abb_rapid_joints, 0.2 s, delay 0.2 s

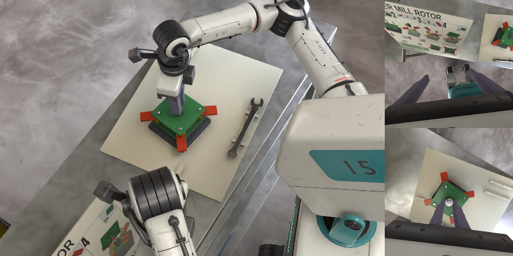R joints 95 57 -79 100 -84 105 -135, 457 -304 116, 0 0 -100, -2 -100 0, 25. L joints 153 25 -113 89 145 -101 57, 353 118 346, 0 0 -100, 0 -100 0, 128. Torso joints 312. Base. Camera 235 343 1221, 14 -47 -87, -97 -23 -3
T_ROB_R: MoveAbsJ [95.0,57.1,-78.7,99.7,-84.3,104.6,-135.4], vmax, fine, tool0;
T_ROB_R: g_MoveTo 24.8;
T_ROB_L: MoveAbsJ [153.4,25.3,-112.9,88.9,145.2,-101.1,57.2], vmax, fine, tool0;
T_ROB_L: g_MoveTo 128.0;
Set_torso [312.5];
Set_base [0.0,0.0,0.0];

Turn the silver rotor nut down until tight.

T_ROB_R: MoveAbsJ [95.0,57.1,-78.7,99.7,-84.3,104.6,-135.3], vmax, fine, tool0;
T_ROB_R: g_MoveTo 8.8;
Set_base [-0.2,0.0,0.0];
